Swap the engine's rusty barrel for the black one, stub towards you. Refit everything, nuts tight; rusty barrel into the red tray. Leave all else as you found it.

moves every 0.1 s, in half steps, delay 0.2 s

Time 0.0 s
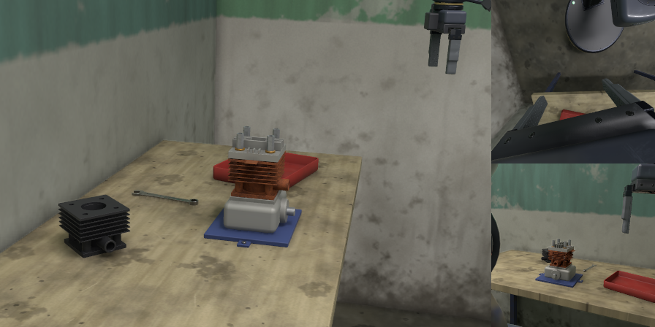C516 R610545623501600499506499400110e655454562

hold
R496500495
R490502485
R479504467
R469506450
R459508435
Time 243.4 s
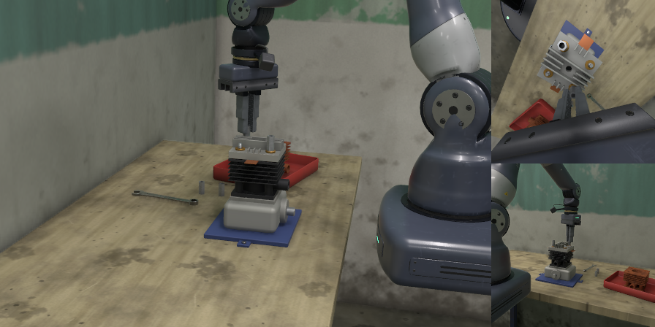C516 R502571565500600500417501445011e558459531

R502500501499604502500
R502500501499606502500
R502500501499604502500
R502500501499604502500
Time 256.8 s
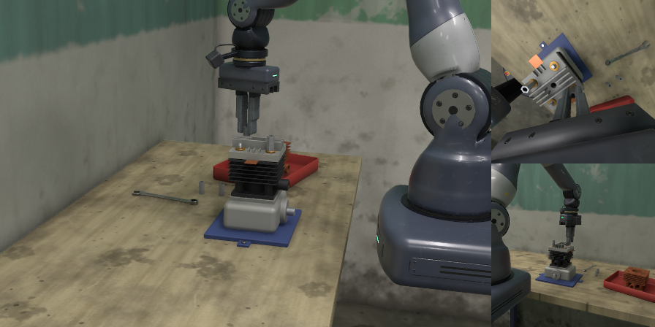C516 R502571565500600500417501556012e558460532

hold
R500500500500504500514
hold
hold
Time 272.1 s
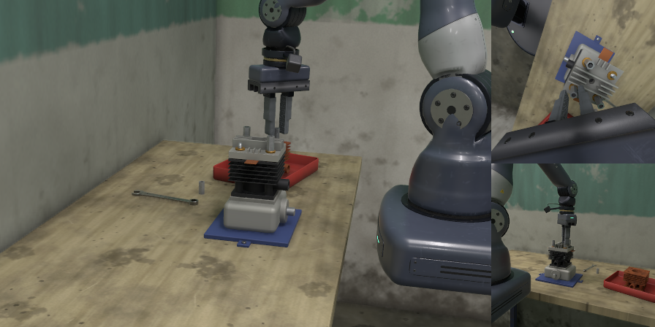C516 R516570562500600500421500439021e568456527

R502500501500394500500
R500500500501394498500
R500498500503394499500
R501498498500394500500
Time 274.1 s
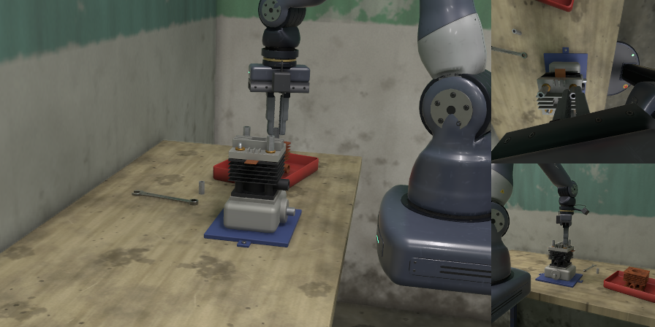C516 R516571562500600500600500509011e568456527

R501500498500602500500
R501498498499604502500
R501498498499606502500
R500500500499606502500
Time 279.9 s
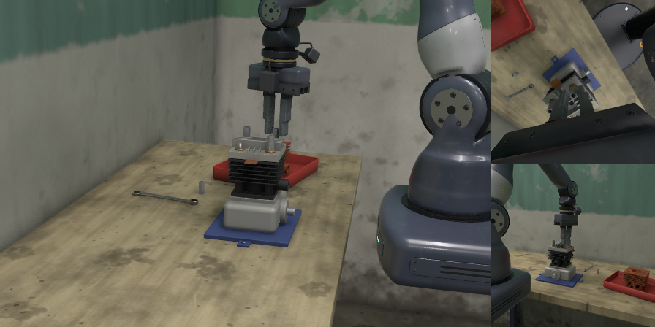C516 R516571562500600500589500455021e568456527

R500498500501438498500
R500498500500478500500
R502500501
R502500501500500500479
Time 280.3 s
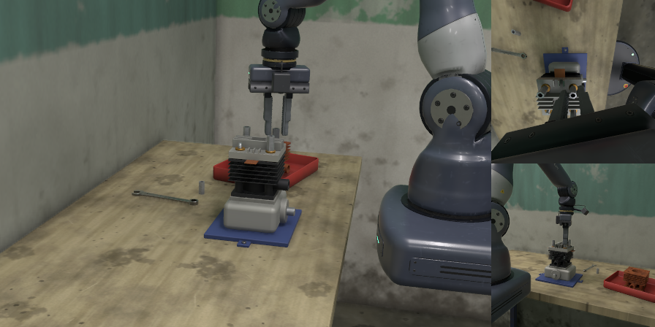C516 R516571562500600500600500510021e568456527

hold
hold
hold
R503500499500508500500
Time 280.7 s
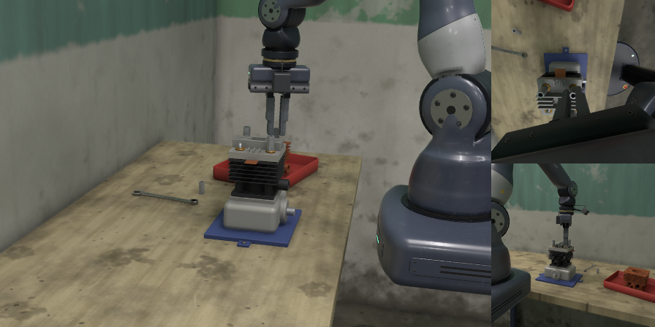C516 R516571562500600500599500511012e568456527

R503500499500544500500
R503500499500584500500
R503500499499602502500
R500500500499604502500
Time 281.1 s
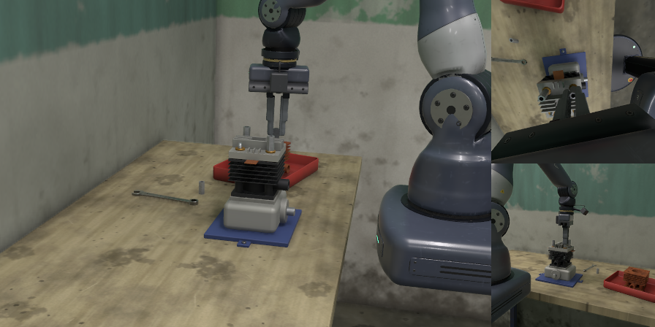C516 R516571562500600500599500488011e568456527

R500500500499606502500
R500500500499608502500
R500500500499604502500
R500500500499606502500
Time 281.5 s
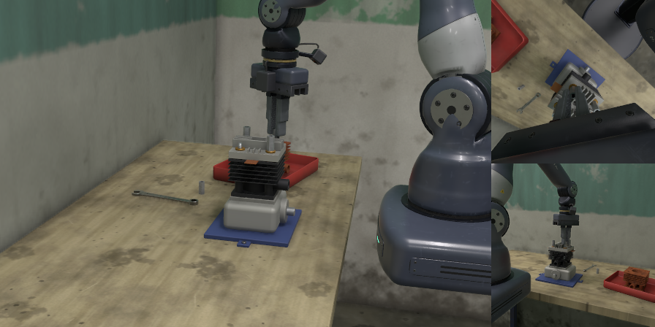C516 R516571562501600500553500415011e568456527

R500500500499606502500
R500500500499606502500
R500500500499604502500
R499500502501606503500
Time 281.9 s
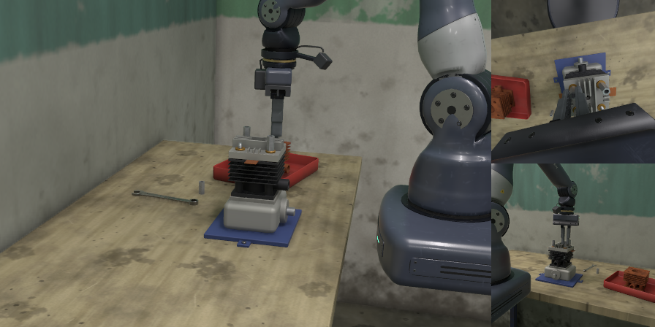C516 R516571562501600500485500401011e568456527

R501500503501606503500
R501500503501604503500
R501500503501604503500
R501500503501606503500
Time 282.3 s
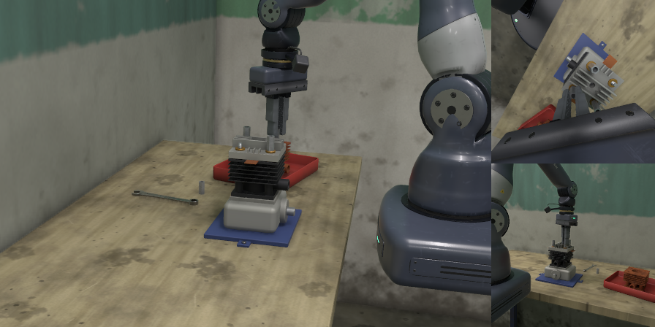C516 R516571562501600500419501441011e568456527

R501500503501604503500
R501500503499606502500
R501500503499604502500
R503500502499604502500
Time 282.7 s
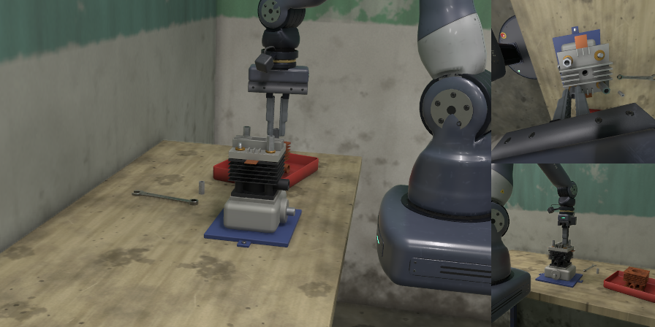C516 R516571562501600500404501527011e568456527

R503500502500604500500
R503500502500606500500
R503500502500606500500
R503500502500606500500
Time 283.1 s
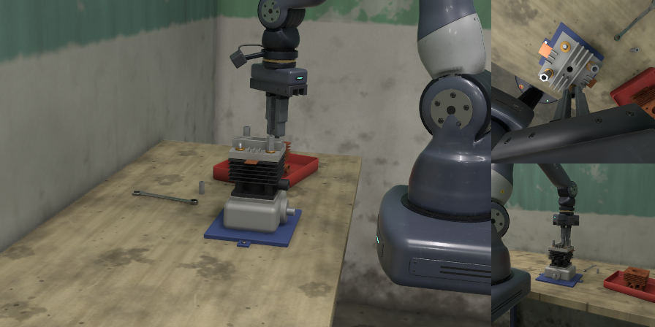C516 R516571562500600500451500587011e568456527

R503500502499606502500
R503500502499600502500
R503500502500566500500
R502500501500530500510
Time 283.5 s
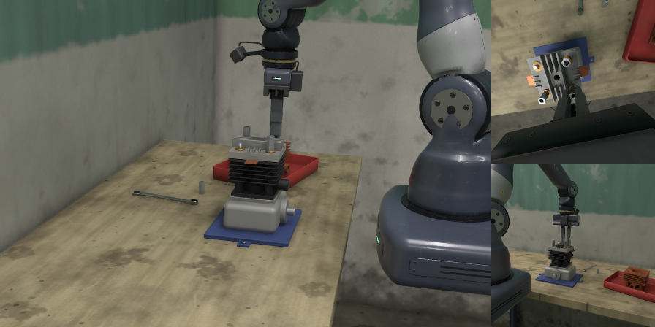C516 R516571562500600500519500598011e568456527

R503500499500510500500
hold
R502498501
R502498501500500500500
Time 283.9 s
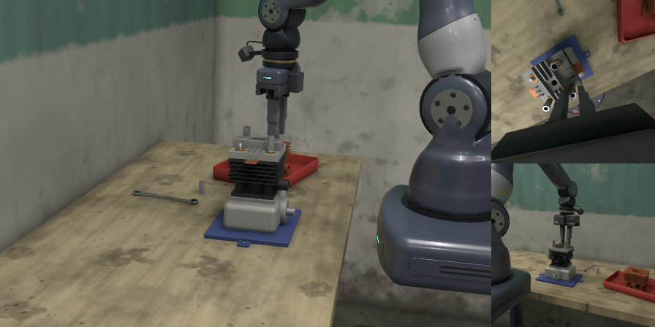C516 R516571562500600500541500591021e568456527

hold
R500500500
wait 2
R501500498500458500500
R501500498500416500500
R500500500502400501500
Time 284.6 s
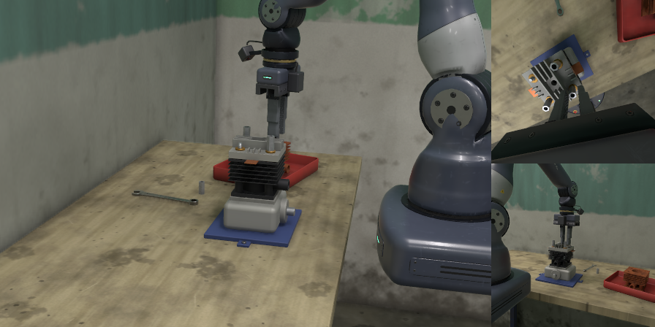C516 R516571562500600500529500596021e568456527

R502500501502400501500
R502498501501400498500
R500498500501400498500
R500500500500398500500
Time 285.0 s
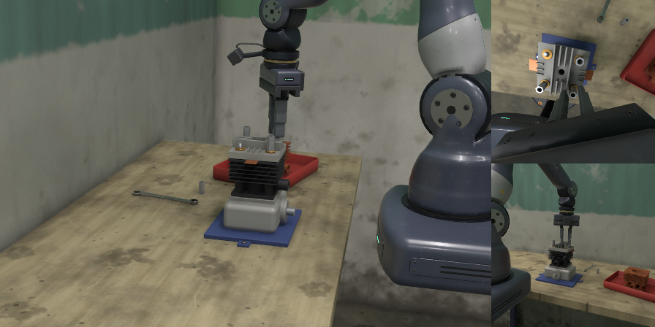C516 R516571562500600500464500593021e568456527

R502500501500400500500
R502500501500400500500
R500500500500398500500
R500500500501400498500
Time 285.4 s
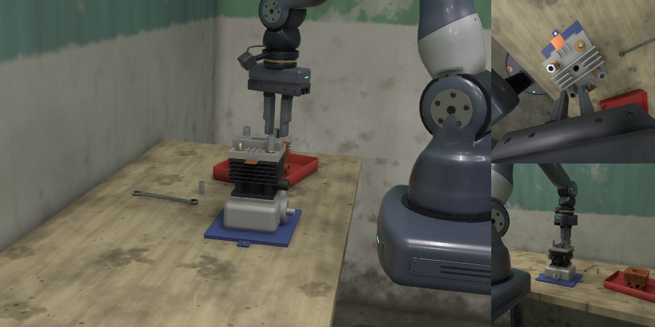C516 R516571562500600500410500543021e568456527

R500498500501400498500
R500498500500400500500
R500500500500398500500
R503500499500398500500
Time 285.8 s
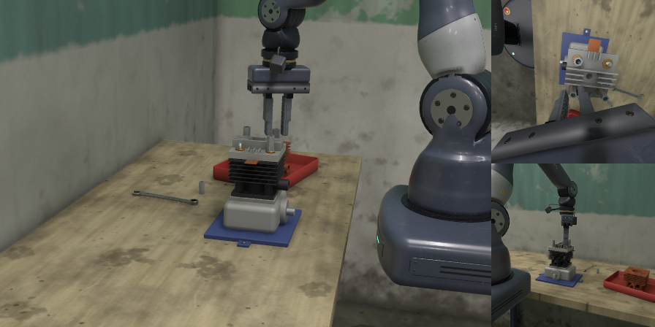C516 R516571562500600500405500469021e568456527

R503500499500400500500
R500500500502402501500
R500500500503400499500
R500498500501398498500
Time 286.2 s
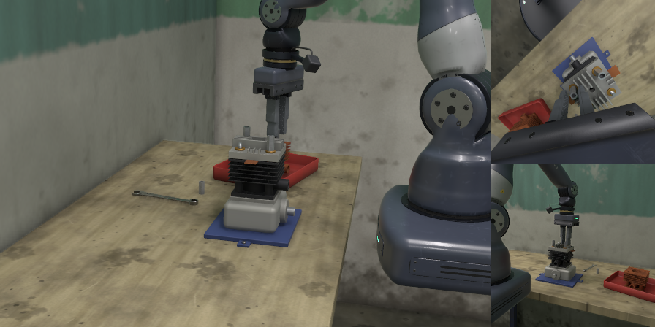C516 R516571562500600500461500408021e568456527

R500498500500400500500
R502500501500400500500
R502500501501406498500
R500500500501442498500
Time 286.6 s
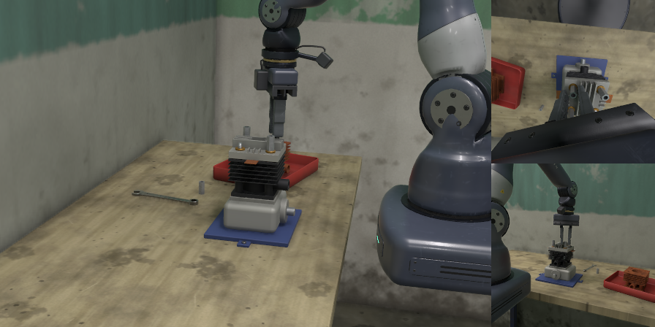C516 R516571562500600500527500404021e568456527

R500500500500480500500
hold
R502500501500500500479
hold
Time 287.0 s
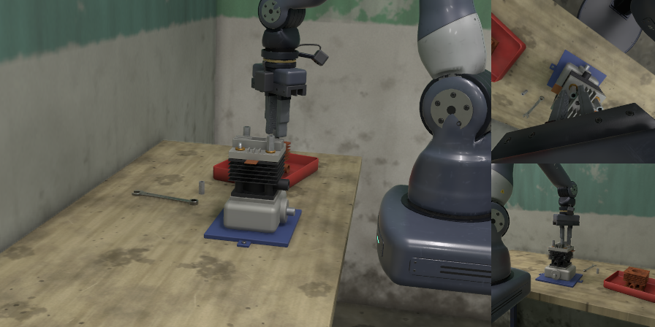C516 R516571562500600500559500419021e568456527

hold
hold
R500498500500508500500
R500500500499542502500
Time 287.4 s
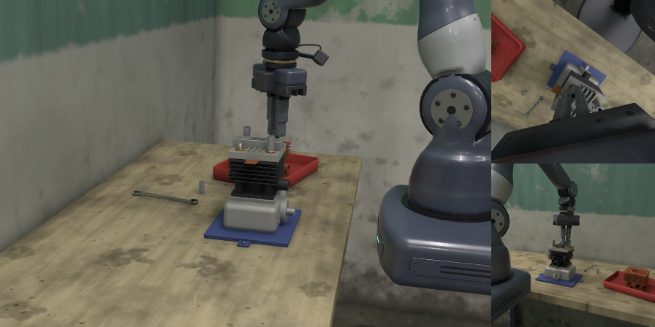C516 R516571562500600500559500419011e568456527

R500500500499578502500
R500500500499594502500
R500500500499600502500
R500500500500600500500
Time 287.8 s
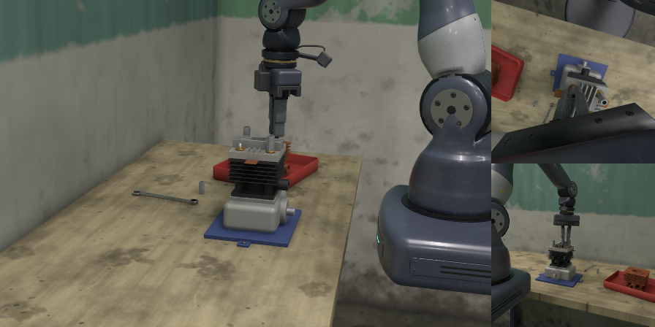C516 R516571562500600500524500403011e568456527

R500500500500600500500
R502500501500602500500
R502500501499602502500
R502500501499600502500
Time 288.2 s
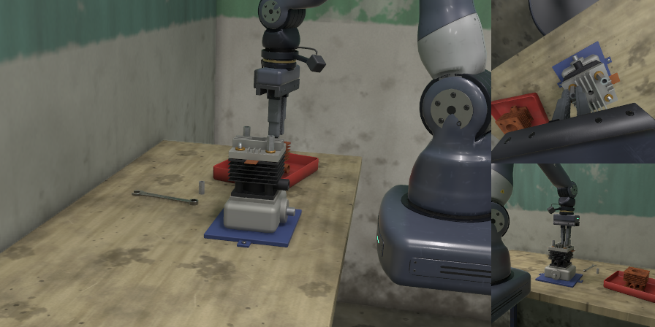C516 R516571562500600500444500417013e568456527

R501500503500600500500
R501500503500600500500
R502500501500600500500
R503500499499602502500
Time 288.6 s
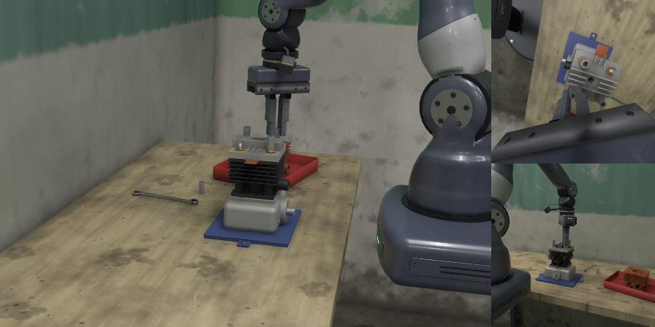C516 R516571562500600500405500467013e568456527

R502500501499596502500
R502500501500582500500
R502500501500568500500
R501500498499550502500
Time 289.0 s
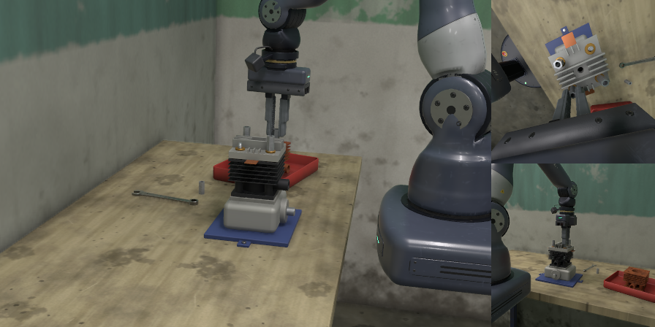C516 R516571562500600500408500539012e568456527

R500500500499538502500
R500500500500522500500
hold
hold
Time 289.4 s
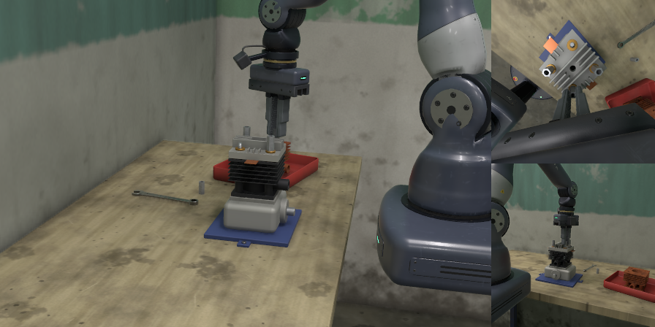C516 R516571562500600500425500566012e568456527

R500500500500504500514
hold
hold
hold
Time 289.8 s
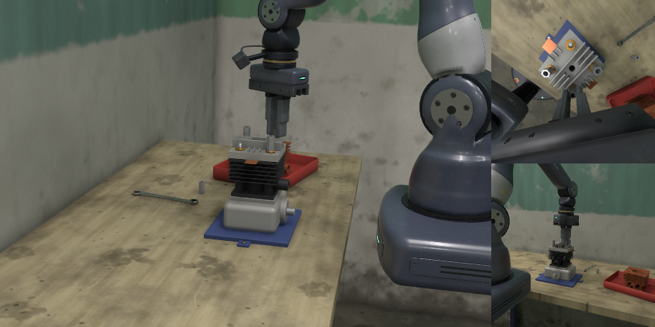C516 R516571562501600500427501568018e568456527

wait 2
R502482501
R498468503500498500500
R483466517502486501500
R465474537500474500500
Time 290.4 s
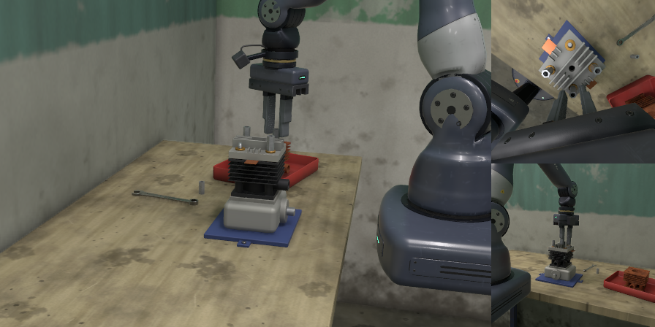C516 R516570562501600500427501568026e568456527

R447486556500470500500
R435494569500470500500
R431500574500468500500
R434504571500466500500
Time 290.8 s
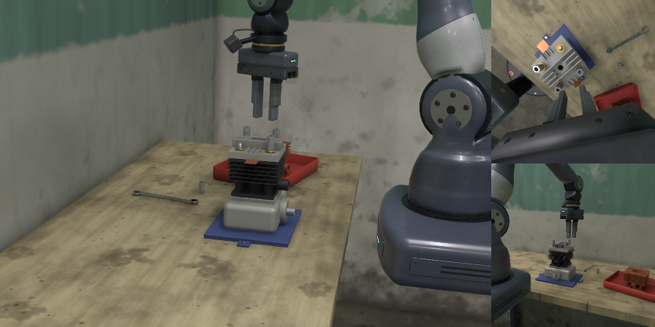C516 R509564569500600500417500556026e565457530

R437510566500466500500
R442516559502466501500
R447526556502464501500
R454538549502464501500
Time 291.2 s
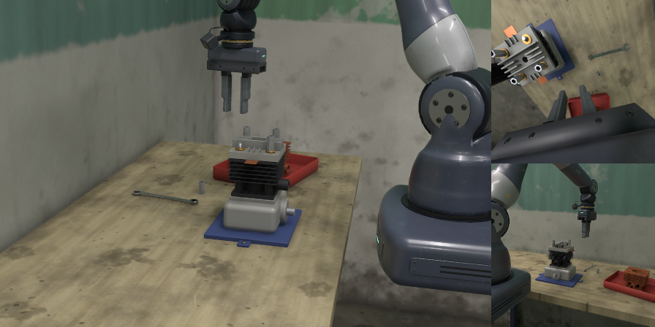C516 R494565585501600499406501533026e552465541

R460550543502466501500
R465558537502466501500
R473568528500464500500
R480576522500464500500
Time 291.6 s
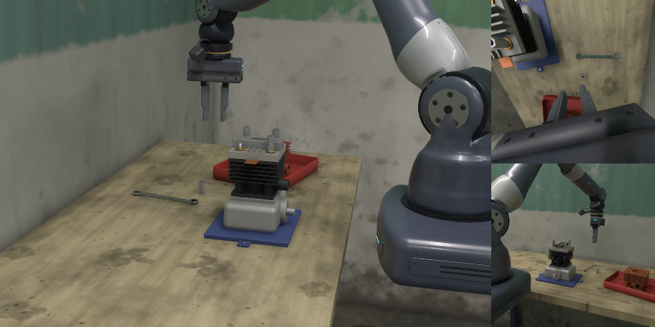C516 R483573596500600500400500507026e541474550

R486580517502468501500
R490580510502472501500
R497570505500476500500
R499554502499482502500
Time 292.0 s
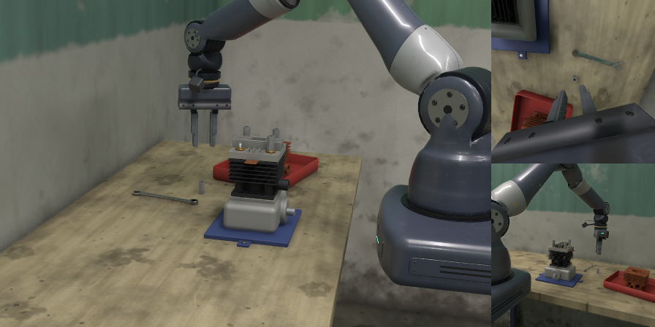C516 R478590602501600500402501480026e533485557

R500534500501492503500
R503518499502490501500
R503508499500456500500
R501504498500416500500
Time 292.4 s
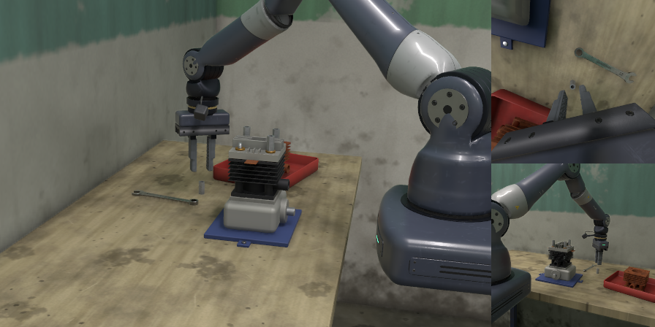C516 R477602602500600500405500467026e529492561

R501502498503396499500
R501502498503394499500
R503502499500394500500
R503504499500392500500
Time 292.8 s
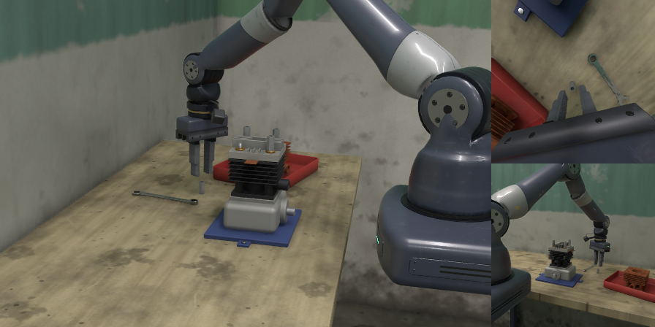C516 R477604602500600500435500424026e529493561

R500502500501392498500
R501502498501392498500
R501502498500394500500
R502502501502394501500
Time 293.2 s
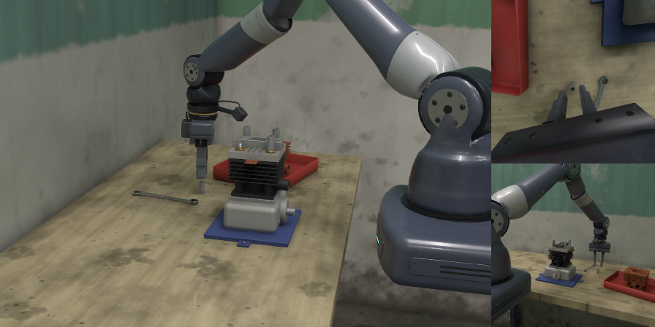C516 R477605602500600500521500402026e528493561

R502502501502394501500
R503502499501394498500
R501504498501394498500
R501504498500400500500
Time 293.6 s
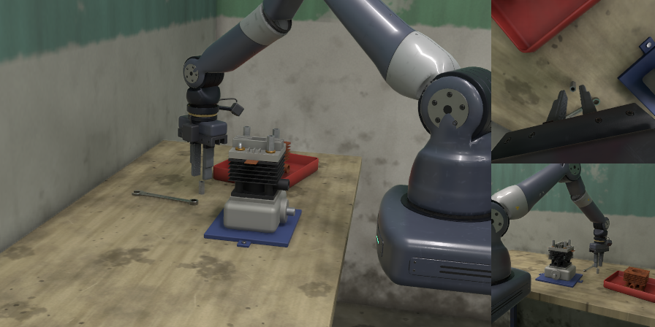C516 R477606602500600500585500447026e528494561

R501500498500438500500
R502498501500478500500
hold
hold
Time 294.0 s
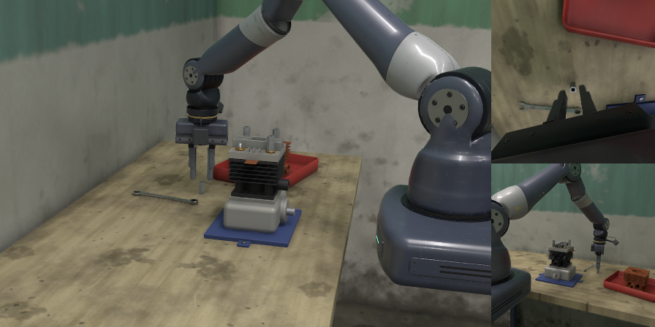C516 R477607602500600500600500500026e528494562

hold
R503510499
R503520499
R503522499
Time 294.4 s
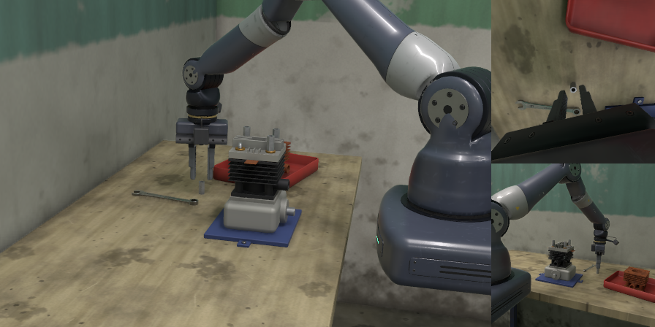C516 R477607603500600500600500502026e528494562

R500518500
R500510500
hold
hold
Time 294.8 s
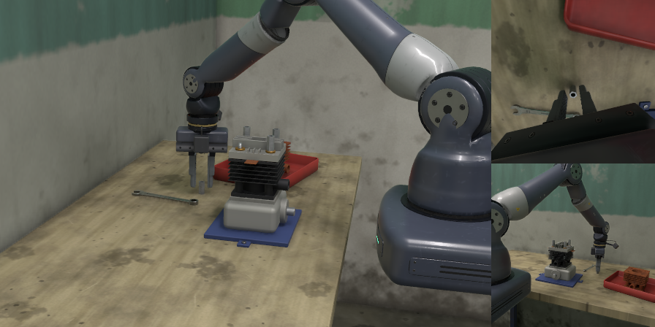C516 R477612603500600500600500502026e526497563

R503498499500500500474
hold
hold
hold
hold
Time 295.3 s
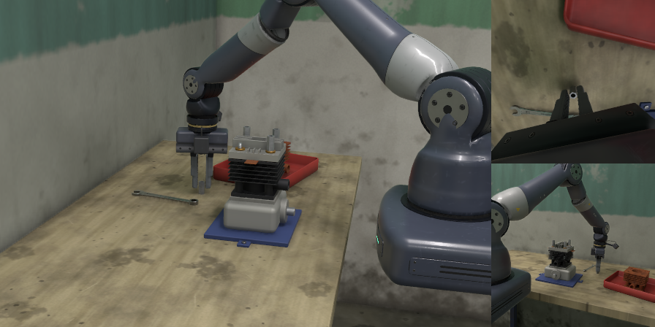C516 R477612603500600500600500502014e526497563

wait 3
R501480498
R501456498
R501432498502492501500
R503416495500482500500
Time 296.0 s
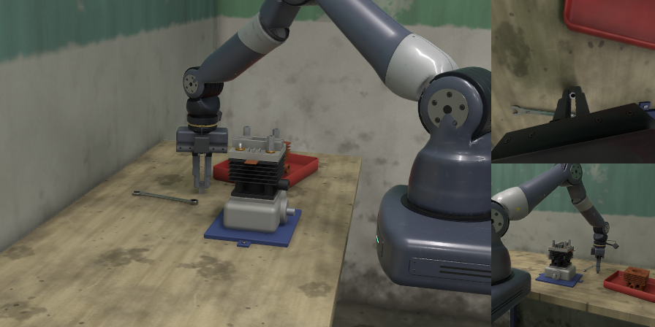C516 R478609603500600500600500502011e528495562

R506404492500476500500
R507400486500474500500
R512400476500472500500
R514404469500470500500
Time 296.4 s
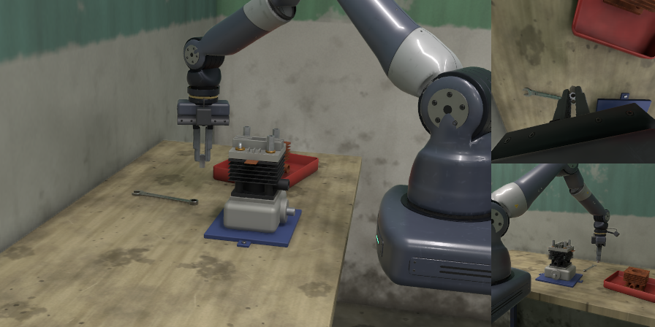C516 R478593602500600500599500513011e532487558

R517410458500468500500
R522422447498466499500
R526436438498466499500
R532450430500466500500
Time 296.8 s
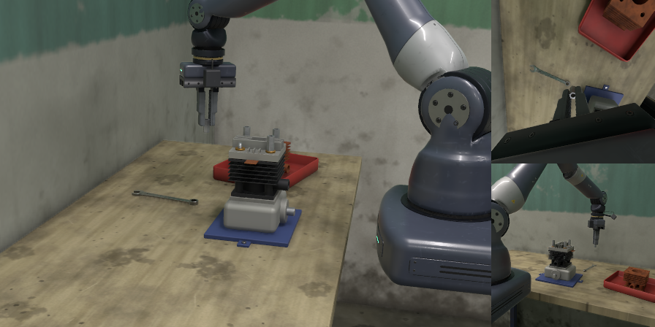C516 R481573595500600500594500535011e540475550

R536468420500466500500
R538480414500466500500
R538490407500470500500
R539496405498474499500
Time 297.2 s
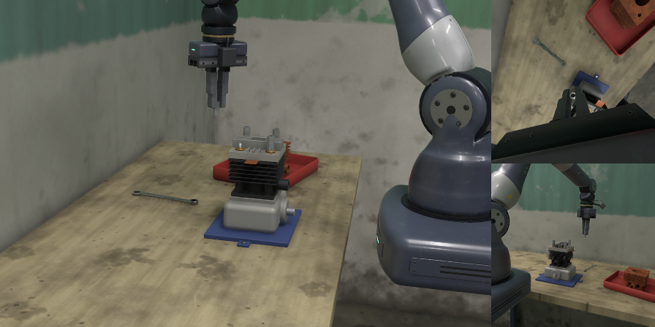C516 R487562580500600500581500558011e550465538

R537502411498476499500
R536506420498478499500
R525516442500480500500
R516526463500482500500
